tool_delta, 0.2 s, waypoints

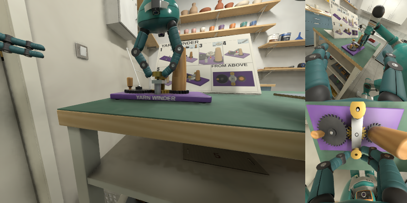R 12 -28 250, 1 100 0, 99 -1 -15, 24, tips 0 -22 145, 12 19 146, -12 18 146. L -301 -113 238, 95 7 29, 30 -33 -90, 126, tips 0 75 145, 12 -74 147, -12 -74 147. Base. Camera 43, 0 18 98, 100 0 0

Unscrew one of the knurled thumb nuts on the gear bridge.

R500500500500500534502t500500500i500503500m500503500 B500500500
